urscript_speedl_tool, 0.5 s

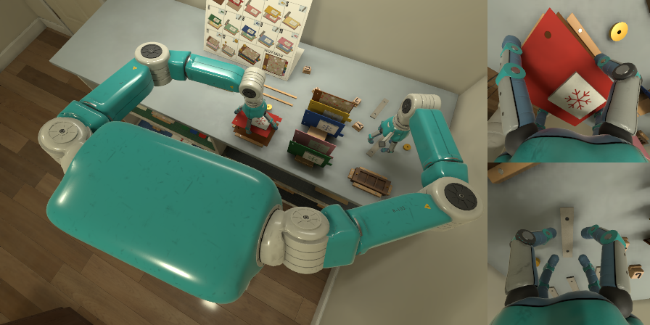R 444 798 363, -1 100 -1, 2 1 100, 52, tips 0 -33 123, 33 0 123, 0 33 123, -33 0 123. L -4 785 456, 3 100 1, 45 -2 89, 93, tips 0 55 123, 83 0 118, 0 -52 123, -82 0 119. Base. Camera 845, -6 94 34, 100 6 0

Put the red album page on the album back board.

speedl(in_tool([0.000, 0.000, 0.000, 0.00, 0.00, 0.00]), a=5) # right
rq_move(149) # right
set_thumb([0.000, 0.000, 0.000]) # right
set_index([0.000, 0.000, 0.000]) # right
set_middle([0.000, 0.000, 0.000]) # right
set_ring([0.000, 0.000, 0.000]) # right
speedl(in_tool([-0.003, 0.002, 0.021, -0.18, 0.06, 0.03]), a=5) # left
rq_move(96) # left
set_thumb([0.000, 0.000, 0.000]) # left
set_index([0.000, 0.000, 0.000]) # left
set_middle([0.000, 0.000, 0.000]) # left
set_ring([0.000, 0.000, 0.000]) # left
set_base([0.000, 0.000, 0.000])
